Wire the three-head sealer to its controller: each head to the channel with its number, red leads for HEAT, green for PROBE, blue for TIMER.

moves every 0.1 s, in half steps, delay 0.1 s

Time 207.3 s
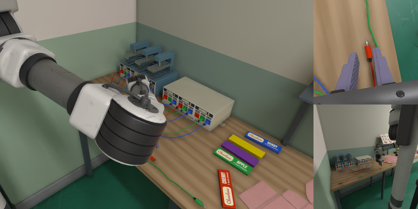C535 R507646388525594475429500430023e496560318

hold
hold
R498512501498502501496
R498526501
R498536501
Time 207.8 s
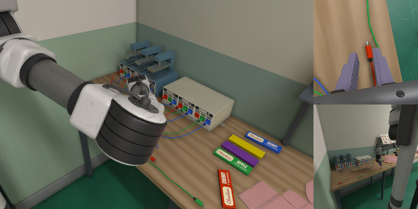C535 R507647388525593475429500430023e496561318

R497538500
R499534498e499514506
R500526500e501508504
R500514500
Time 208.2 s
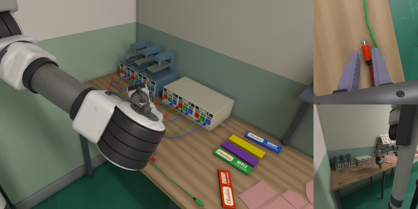C535 R506655388524593474428499430019e496565320

R500506500
hold
R500500500501500502481
hold
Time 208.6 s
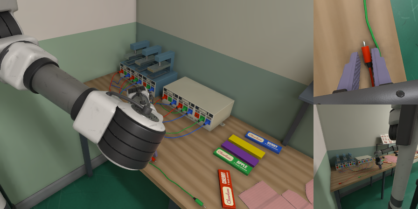C535 R507656388525593474428500430019e496566320

hold
hold
hold
hold
